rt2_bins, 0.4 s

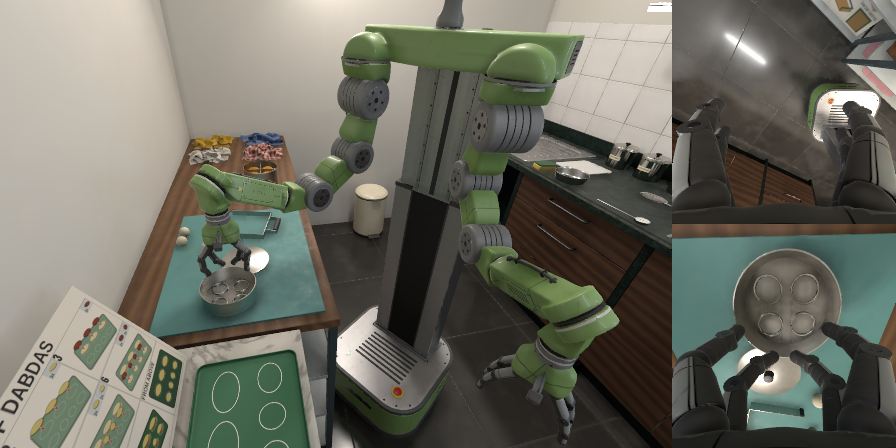R 536 -280 110, 0 1 -100, 83 -55 -1, 86, tips 18 -51 147, 18 50 147, -18 14 147, -18 -14 147. L 344 454 83, 0 0 -100, 0 -100 0, 126, tips 18 74 147, 18 -74 147, -18 -74 147, -18 74 147. Base. Camera 859 406 708, -63 -56 -54, -68 73 3

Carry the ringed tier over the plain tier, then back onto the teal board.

0 139 140 127 126 128 130 82 128 128 128 128 128 128 128 128 128 128 128 128 128 128 128 128 128 128 0 128 128 128 128 128 128 128 128 128 128 128 128 128 128 128
